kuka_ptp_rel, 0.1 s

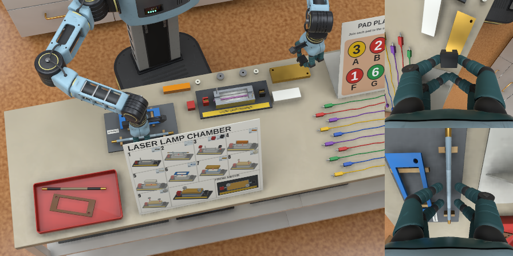R joints 93 51 -91 97 -88 90 -122, 498 -230 843, 0 0 -100, 98 -21 0, 20, tips 19 -18 131, 19 18 131, -19 18 131, -19 -18 131. L joints 102 69 -86 92 -85 105 -150, 475 389 937, 0 0 -100, -99 -11 0, 22, tips 18 19 130, 19 -19 130, -19 -4 126, -19 6 126. Torso joints 562. Base. Camera 1239 -310 2625, -36 13 -92, 36 93 -1

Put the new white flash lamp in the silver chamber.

R: PTP_REL {A1 -0.21, A2 -0.04, A3 -0.09, A4 -0.01, A5 -0.16, A6 -0.23, A7 0.03}
R: GRIP(20.2)
L: GRIP(6.7)
